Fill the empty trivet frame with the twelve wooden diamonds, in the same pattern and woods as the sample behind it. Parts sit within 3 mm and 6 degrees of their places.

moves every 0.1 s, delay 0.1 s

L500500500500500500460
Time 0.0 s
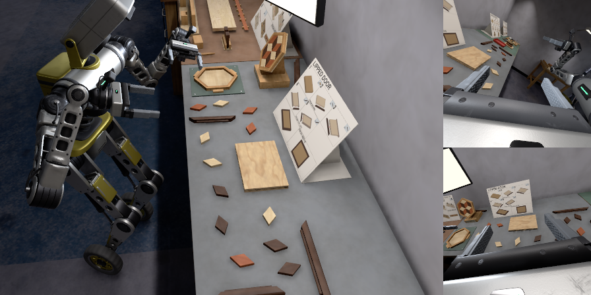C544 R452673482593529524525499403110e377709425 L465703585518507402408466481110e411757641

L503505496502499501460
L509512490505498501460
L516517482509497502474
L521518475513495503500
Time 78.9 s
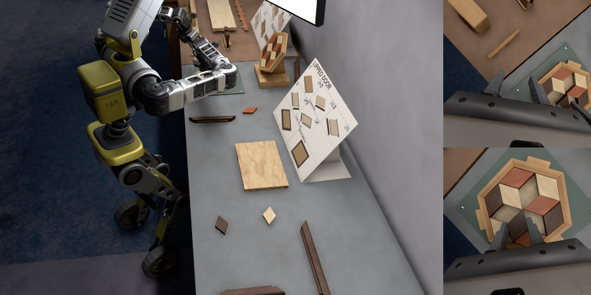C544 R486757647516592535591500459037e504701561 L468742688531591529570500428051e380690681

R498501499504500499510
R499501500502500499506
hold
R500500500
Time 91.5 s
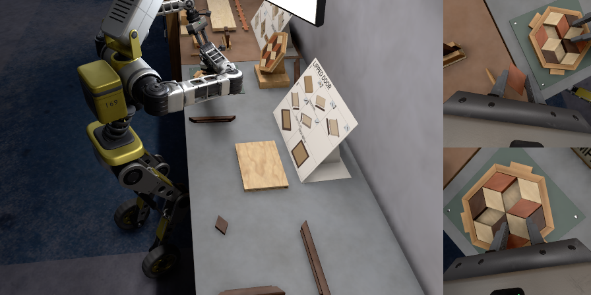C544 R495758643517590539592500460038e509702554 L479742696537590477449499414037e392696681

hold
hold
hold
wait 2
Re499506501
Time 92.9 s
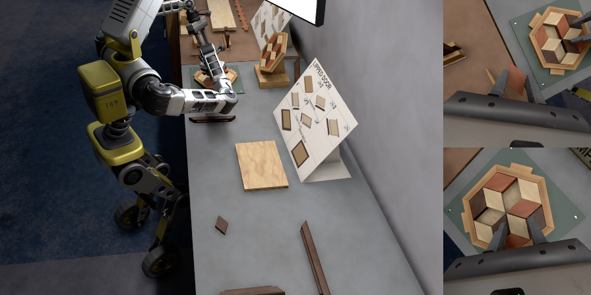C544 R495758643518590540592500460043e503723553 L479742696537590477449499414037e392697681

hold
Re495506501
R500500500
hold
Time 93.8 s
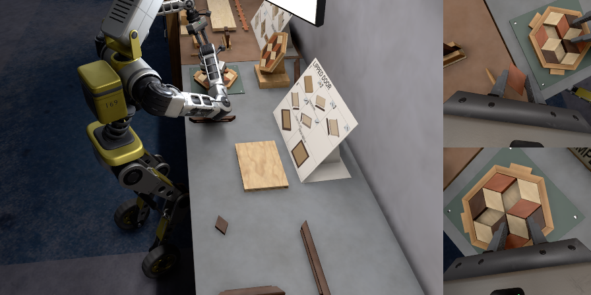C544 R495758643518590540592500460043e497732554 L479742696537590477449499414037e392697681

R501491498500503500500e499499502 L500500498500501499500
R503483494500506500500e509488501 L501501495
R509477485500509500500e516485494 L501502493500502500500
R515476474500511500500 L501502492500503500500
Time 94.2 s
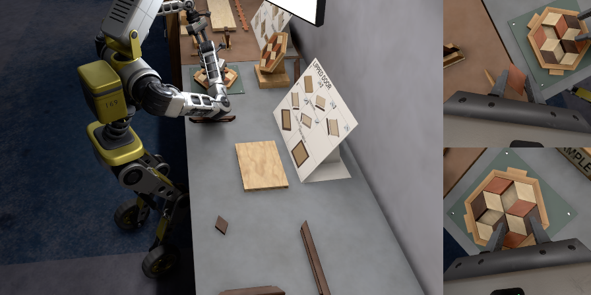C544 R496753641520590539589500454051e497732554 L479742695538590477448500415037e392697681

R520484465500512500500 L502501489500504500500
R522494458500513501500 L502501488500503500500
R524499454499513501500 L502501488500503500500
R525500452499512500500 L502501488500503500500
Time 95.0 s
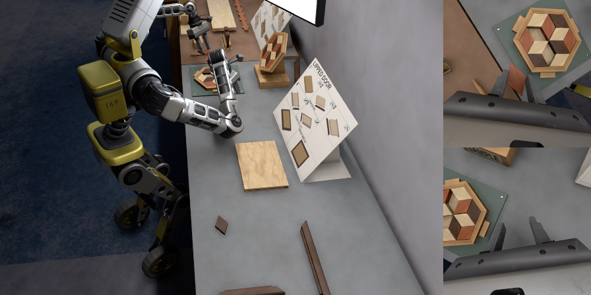C544 R515747603533590529566500425051e508733528 L481744685535590473440500420037e392698681

R521501449499512500500 L502502488500503500500
R519500448499513500500 L502502488500503500500e501498500
R518500448500513501500 L502501488500503500500e501497500
R516501448500512501500 L502501488500503500500
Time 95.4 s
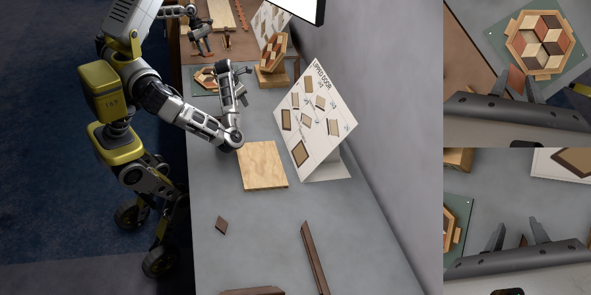C544 R523747580538590522550500414051e508735509 L482744679534590472436500423037e392697681

R514501447499512500500 L502502488500503500500
R512499447499513500500 L502501489500503500500
R510500446499513500500 L501501488500503500500
R508501446500513500500 L502501488500503500500
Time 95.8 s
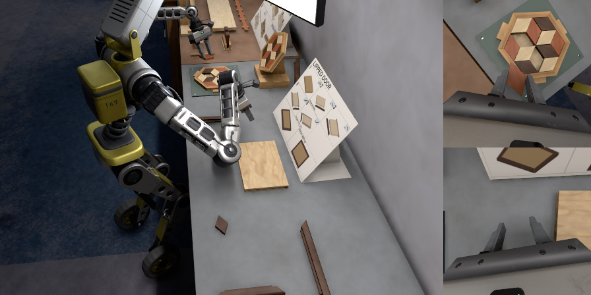C544 R529747557541590515533500406051e504732488 L482745674533590471433500426037e393697681

R505501448500512500500 L502501489500503500500
R503500451499511500500e477469451 L502501490500503500500
R501500459499509500500e478465459 L501501491500503500500
R499500468500507500500e479475471 L501501493
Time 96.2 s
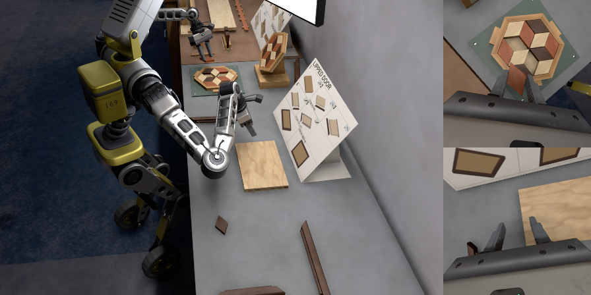C544 R531747535543590507516500401051e495720465 L483746669531590469429500429037e394698681

R499500474500506500500e480496482 L501501494500501500500
R499500474499506501500e479514489 L501501494500502500500
R498500467499508500500e471528492 L501501493500502500500
R497500455500510500500e459536492 L501501491500502500500
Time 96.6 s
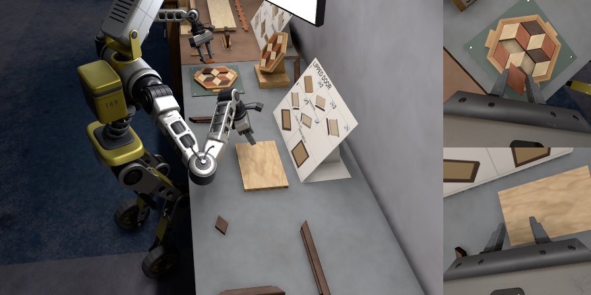C544 R530747523543590503507500400051e486717456 L484746667530590468427500431037e395698681

R495501447500512500500e453533492 L502502489500503500500
R494501444499513500500e454526495 L502501488500503500500
R491500444499513500500 L502501488500503500500
R487500444499513500500 L502501488500503500500
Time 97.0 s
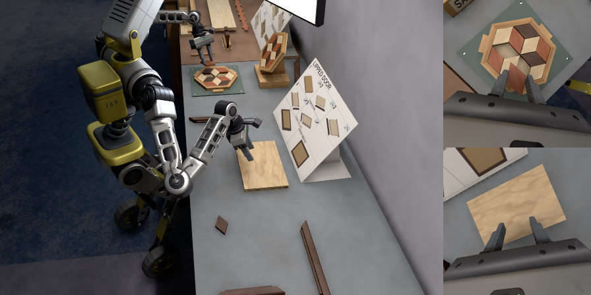C544 R527747500543590496489501401051e466731453 L484747662529590467425500434037e396698680

R483501446499513500500 L502502488500503500500
R481501448499513500500 L502502489500503500500
R480500449499513500500 L501505490499503500500
R480500449500513501500 L501510491499503500500
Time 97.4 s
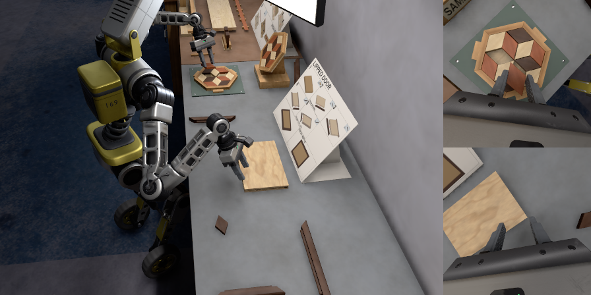C544 R519747477542590487471500404051e447739455 L485747657527590466422500438037e398699680

R480502449500513501500 L501515493500503500500
R480505449499513500500e468500506 L501516495
R481510451499513500500e467497505 L501513497500501500500
R481516454500513500500e471499508 L500506499
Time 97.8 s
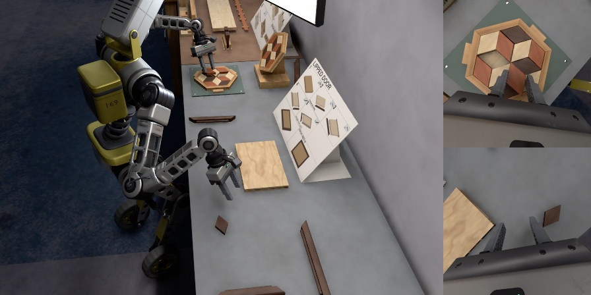C544 R510748455538590480453500412051e432740458 L485754654526590464420500441037e399701680

R483520461500513500500
R486519469499512500500
R490517477499511500500
R494516485500510500500
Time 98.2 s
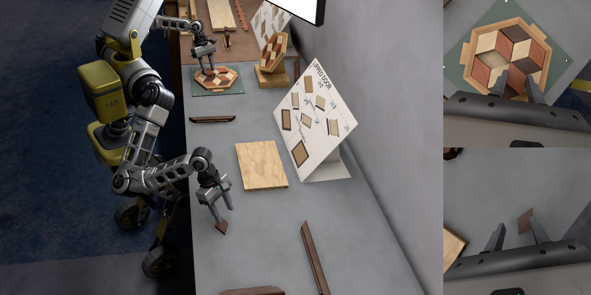C544 R503756439533590473437500422051e422741462 L485754654526590464419500441037e399702679

R497514492500508500500
R499511497500505500500
R499507500
hold
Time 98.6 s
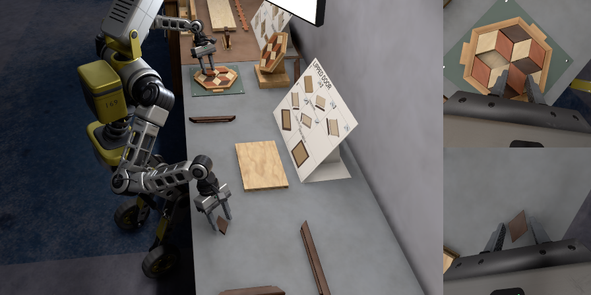C544 R502761436531590470430500429051e421743464 L485754654526590464419500441037e399702679

hold
R501500500
hold
R500500500500500500483 L500500500503500503500
L499501499509500507500
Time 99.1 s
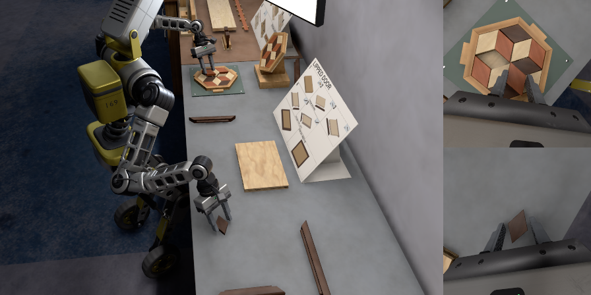C544 R502762436531590470430500429051e421743464 L485754654526590464419500441037e399702679

L499502499510500507500
R500501500500500500494 L500502500506500504500
L501502500
L502502500
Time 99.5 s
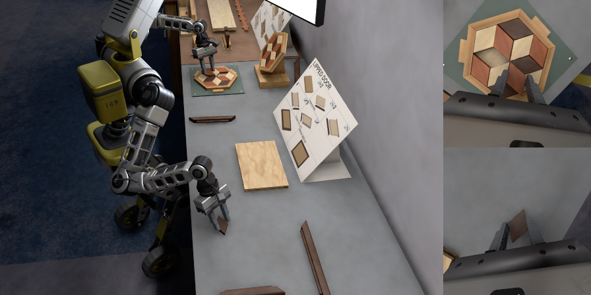C544 R502762436531590470430500429037e420743465 L485755654519595475419500441037e404699679

L502502499499500499500
L501503500497500498500
L500504501495500496500
L499504501493500495500
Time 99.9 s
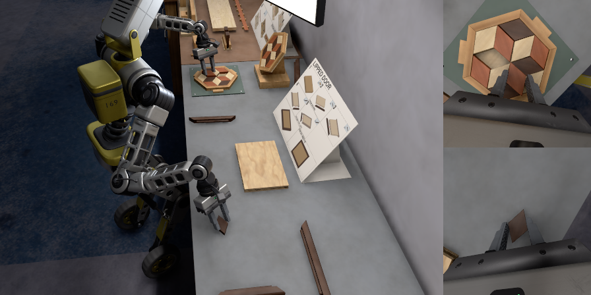C544 R501762436531590470430500429037e420743465 L486756654520594473419500441037e404700678

L498503501494500495490
L499501501496500497500
L499501500498500498510
L500500500499500499506
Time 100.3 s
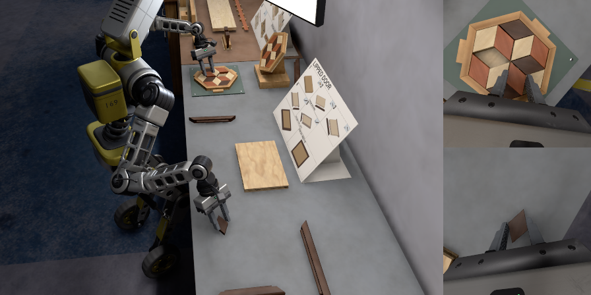C544 R501762436531590470430500429037e420743465 L485757654525590465419500441037e400703679

L500500500
hold
hold
hold
R501492502500499500500 L500491500500500500508
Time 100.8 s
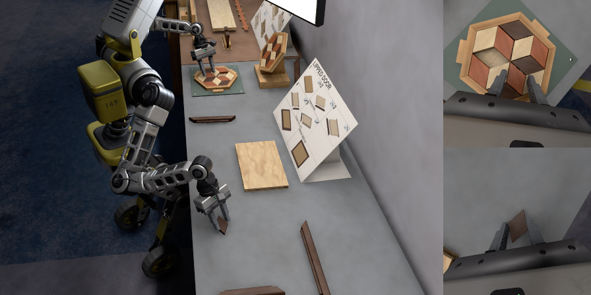C544 R501762436531590470430500429037e420743465 L485758654526590465419500441043e399703679

R504482506500497500500 L499482500500499500500
R510476515500496500500 L498476502500498500500
R514475522500496500500 L497476502500498500500
R510484517500497500500 L499484502
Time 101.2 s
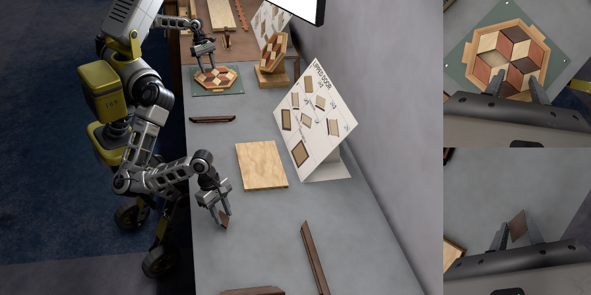C544 R504756439532590471432500426037e424741462 L485751654527590465420500440051e398701680

hold
hold
L500500499
hold
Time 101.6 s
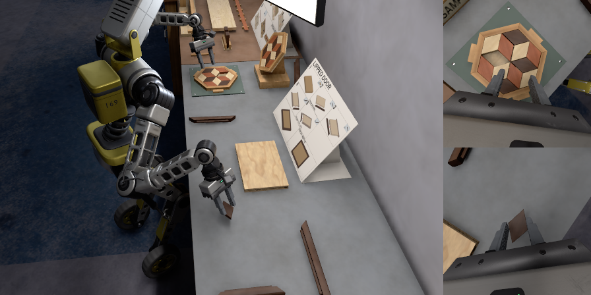C544 R506752443533590472434500425037e427741459 L484747655527590465421500439051e398699680

Re505507504
Re510513508 Le500496500
Re511514510
R505495508499499500500 L499496501
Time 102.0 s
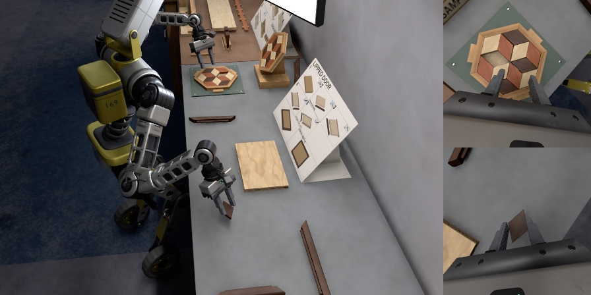C544 R506752443533590472434500425037e429744461 L484747655527590465421500439051e398698680

R516487526500496500500e518491488 L497487503500499501500
R524485541500494501500e529487483 L495484504500498501500
R527492548500493501500e535491488 L495491504500497500500
R528498550500493500500 L494498504500497500500
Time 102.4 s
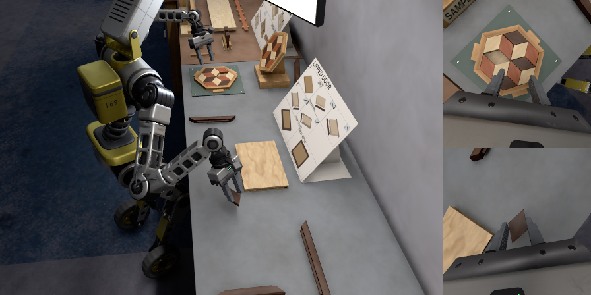C544 R514747456534590473439499421037e438742458 L483742656527590466422500437051e396696680

R527500550501493500500 L495500504500498500500
R526500550501492500500 L495500504500498500500
R525500551501491499500 L494500504500498500500
R524500552501491499500 L494500504500498500500
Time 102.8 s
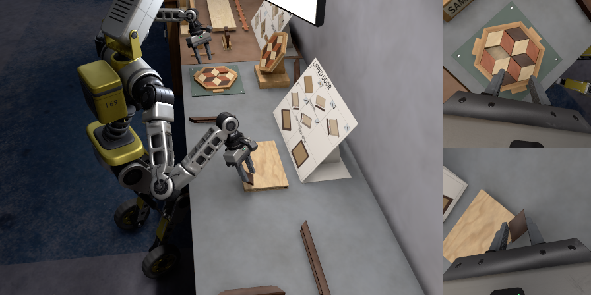C544 R526747477536590477449499414037e455739456 L480742658528590467424500435051e393696681

R523500553501491500500 L494500504500498500500
R522500554501490500500 L495500504500498500500
R520500554501490500500 L495500504500498500500
R517500551501490500500 L495500504500498500500
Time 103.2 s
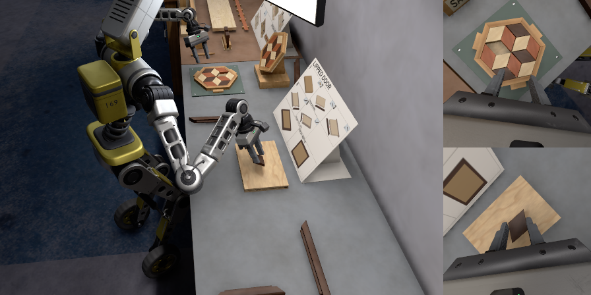C544 R536747500539590482461499408037e475730456 L478742659530590468426500432051e390696681

R513500545502491500500 L495500504500498500500
R511500539502492500500 L496500503
R510500541501492500500e527508528 L496500503500498500500
R510500549501490500500e527524541 L495500504
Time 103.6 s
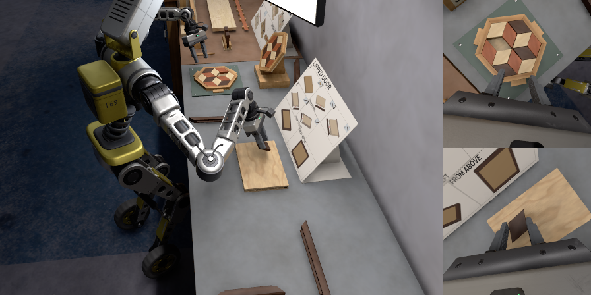C544 R542747518541590487472499404037e491718460 L476742661530590469428500430051e388696681

R508500557501489500500e527524548 L495500504500498500500
R505499558501488500500e524519550 L495500504500498500500
R502499558501487499500 L494500504500498501500
R500500558500487499500 L494500504500498501500
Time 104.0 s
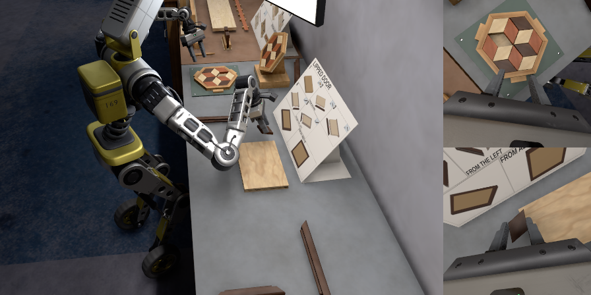C544 R545747543542591495489499401037e503728480 L474742663531590470431500428051e385696681

R497500557500487500500 L495500504500498500500
R493500556501487500500 L495501505500498500500
R490500556501487500500 L494500504500497500500
R488500556501486500500 L494500504
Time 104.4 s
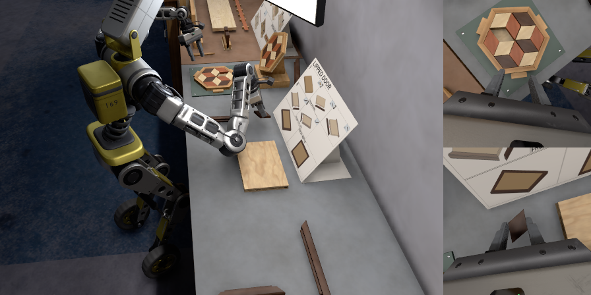C544 R543747568543590503508499400037e509731501 L471742665532590471433500426051e382696681

R485499555501486500500 L494500504500498500500
R483500554501486500500 L494500504500498500500
R481500554500485500500e502491535 L494500504500498500500
R479499553500484500500e506480531 L495500504500498500500
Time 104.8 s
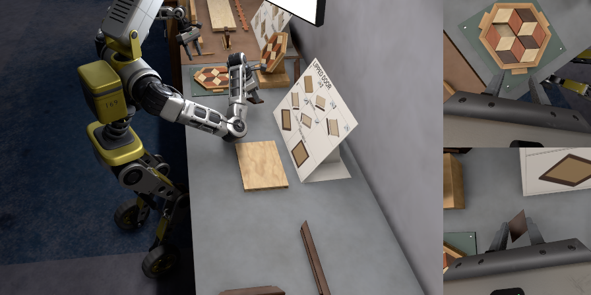C544 R537747592541590512529500404037e511731519 L469742666533590472435500424051e379696681

R477499552501484500500e507474528 L495500504500498500500
R475500551501484500500e503476530 L494500504500498500500
R474500550501484500500 L494500504500498500500
R473500550501484501500 L494500504500497500500
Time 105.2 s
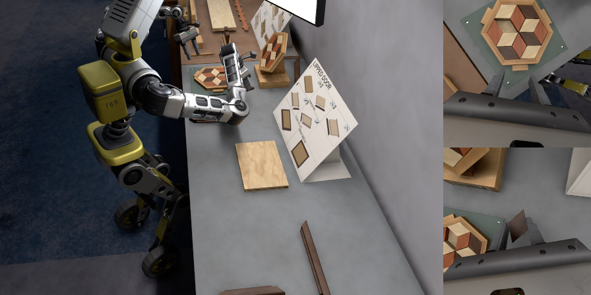C544 R527747615537590521551499414037e513721533 L466742668534590473438500422051e376696681

R472500550501483501500 L494500504
R471500550501483500500 L495500504500498501500
R470503548500482500500 L495500504500498501500
R471506546500482500500 L494500505500498500500
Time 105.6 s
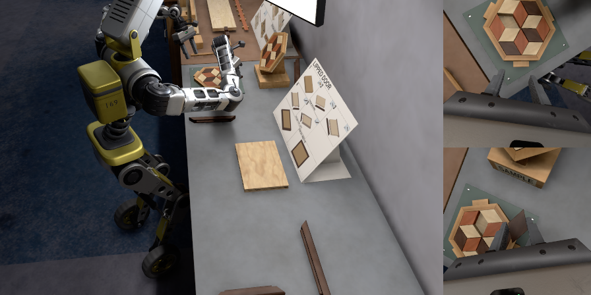C544 R515747637530590530571500430037e508718549 L464742670534590474441499419051e374696681

R473510542501482500500 L494500504500498500500
R476513537501481500500 L494500504500498500500
R481514529501483500500 L494500504501498500500
R487511520501488501500 L495500504500498500500
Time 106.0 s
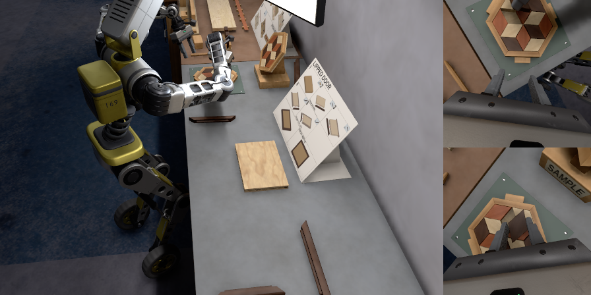C544 R504752655521590537588499452037e499715562 L461742672535590476443500418051e371695680

R493508511501493501500 L495500504500498500500
R498504504 L494501504500497500500
L494500504
L496500504500498500500
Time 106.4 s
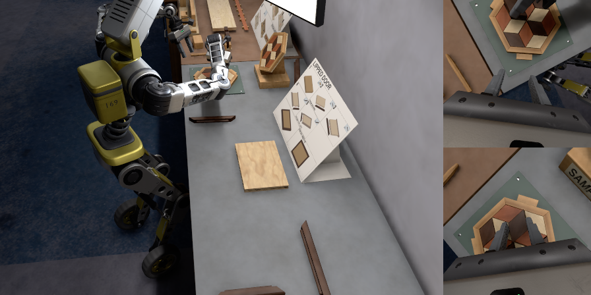C544 R502754659517590540592500460037e496716566 L459742674536590477446500416051e368695680

L497500503
L497500502500499501500
L498500501500499500500
hold
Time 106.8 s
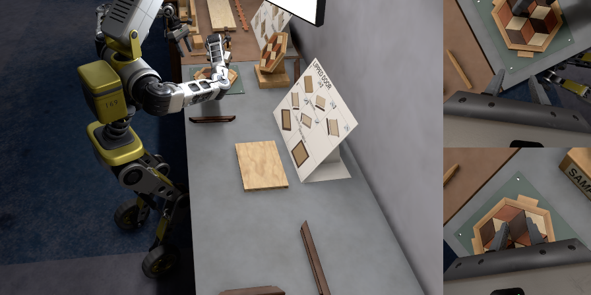C544 R502754659517590540592500460037e496716566 L458742675536591478448500415051e366695679

hold
hold
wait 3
R501500500506500497500
R501500499512500495500
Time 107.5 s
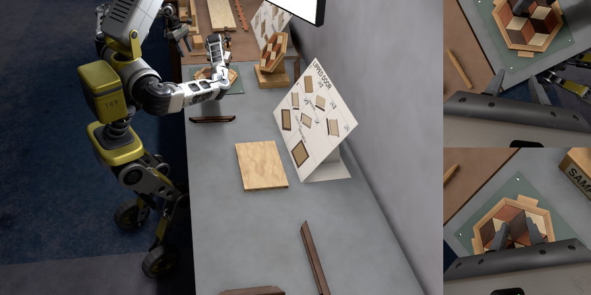C544 R502754659518590541592500460037e496716566 L458742675537590478448500414051e366695679

R500502498510500496500
R499503499
R499502499
R499502498
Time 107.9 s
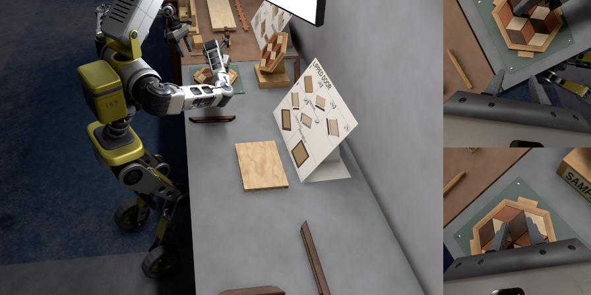C544 R502755658522583550592500460037e499720560 L458742675537590478448500414051e366695679

R499503499498500501500
R499504501495500502500
R500504502493500503500
R501505501492500503490
